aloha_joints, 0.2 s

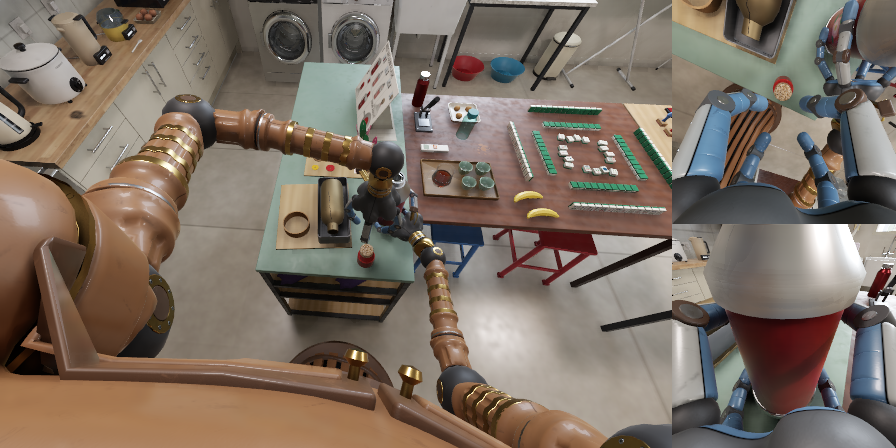R joints 20 5 -31 69 102 -32 28, 753 -4 89, 74 65 -16, 38 -61 -70, 145, tips 0 -84 179, 78 4 179, 5 81 179, -81 -4 179. L joints 33 74 -105 114 69 -83 -100, 543 37 248, 0 0 -100, 100 -9 0, 67, tips 0 43 178, 44 -1 178, 0 -44 179, -44 0 179. Torso joints 554. Base. Head 16 59. Camera 101 19 982, 49 14 -86, 28 -96 0
[0.572, 1.294, -1.840, 1.989, 1.200, -1.448, -1.754, 0.35, 0.000, 0.043, 0.178, 0.044, -0.001, 0.178, 0.000, -0.044, 0.179, -0.044, 0.000, 0.179, 0.357, 0.092, -0.536, 1.211, 1.783, -0.555, 0.495, 0.74, 0.000, -0.084, 0.179, 0.078, 0.004, 0.179, 0.005, 0.081, 0.179, -0.081, -0.004, 0.179, 0.554, 0.000, 0.000, 0.000, 0.287, 1.036]

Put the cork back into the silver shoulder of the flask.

[0.568, 1.233, -1.913, 1.941, 1.121, -1.395, -1.776, 0.34, 0.000, 0.043, 0.178, 0.044, -0.001, 0.178, 0.000, -0.044, 0.179, -0.043, 0.001, 0.179, 0.357, 0.092, -0.536, 1.211, 1.783, -0.556, 0.495, 0.67, 0.002, -0.068, 0.180, 0.052, -0.015, 0.176, -0.015, 0.054, 0.176, -0.055, 0.015, 0.176, 0.554, 0.000, 0.000, 0.000, 0.287, 1.036]
